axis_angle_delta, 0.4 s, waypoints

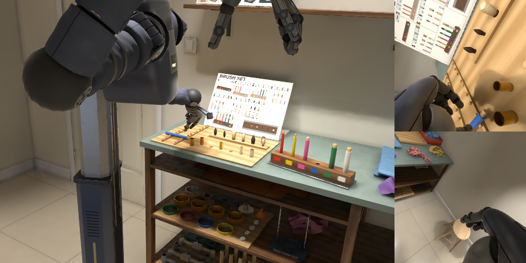R 315 -469 582, 0 0 -100, 100 0 0, 96, tips 15 -12 123, 21 106 124, 4 106 125, -13 107 122, -28 104 102. L 113 581 78, -44 21 -88, -45 -89 2, 17, tips 15 -25 125, 15 -69 125, 6 -43 75, -10 -41 66, -22 -39 59. Base. Camera 282 -1073 643, -7 94 -33, 100 9 3

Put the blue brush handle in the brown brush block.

right position: 0.0 0.0 0.0
left position: -1.1 0.5 -1.9; rotation: 0.76 0.51 0.40 1.4; gripper: 1.6; thumb: 0.0 0.0 0.0; index: 0.0 0.0 0.0; middle: 0.0 0.0 0.0; ring: 0.0 0.0 -0.1; little: 0.0 0.0 0.0
base: 0.0 0.0 0.0
